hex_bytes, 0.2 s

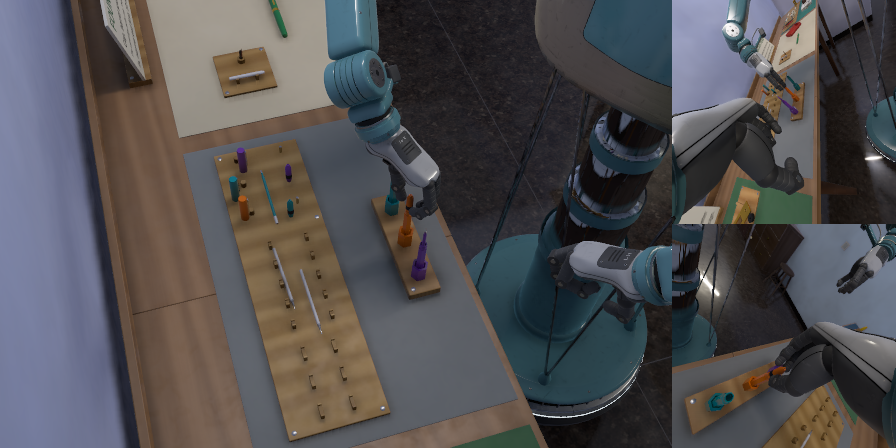R 115 974 725, -1 100 0, 75 0 -67, 16, tips 15 31 125, 21 63 125, 5 62 125. L 321 892 507, 0 100 0, 78 0 -62, 29, tips 16 -17 107, 16 -77 108, 6 -44 75. Base. Camera 1097, 0 82 57, 100 0 0

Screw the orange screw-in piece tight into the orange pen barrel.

7F87FF7F88077F22ECD50800800800800800800800800800800800800800800800B24800800800800800800800800800800800800
